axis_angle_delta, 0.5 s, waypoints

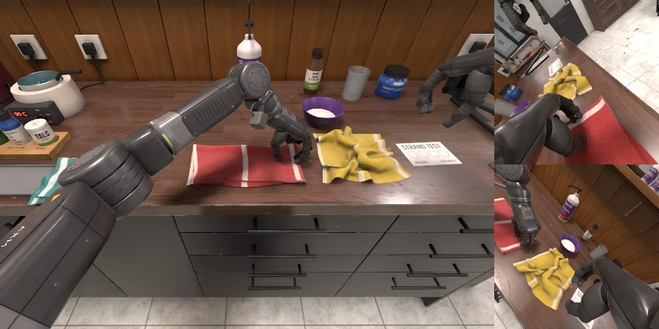R 505 -362 1093, 0 0 -100, 95 31 0, 33, tips 15 23 124, 23 71 125, 6 71 125, -10 41 66, -21 39 59. L 560 -108 931, 0 0 -100, -1 100 0, 27, tips 15 -26 124, 24 -68 125, 6 -68 125, -10 -40 66, -22 -39 60. Base. Head 0 39. Camera 123 -3 1333, 72 0 -70, 0 -100 0

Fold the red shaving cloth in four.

right position: 0.0 0.0 0.0; gripper: 3.3; thumb: 0.0 0.0 0.0; index: 0.0 0.0 0.0; middle: 0.0 0.0 0.0; ring: 0.0 0.0 -0.1; little: 0.0 0.0 0.0
left position: 0.0 0.0 -0.5; rotation: 1.00 0.01 -0.05 0.1; gripper: 2.6; thumb: 0.0 -0.2 0.1; index: -0.1 0.3 0.1; middle: 0.0 0.2 0.0; ring: 0.0 0.0 0.0; little: 0.1 0.0 0.0
base: 0.0 0.0 0.0
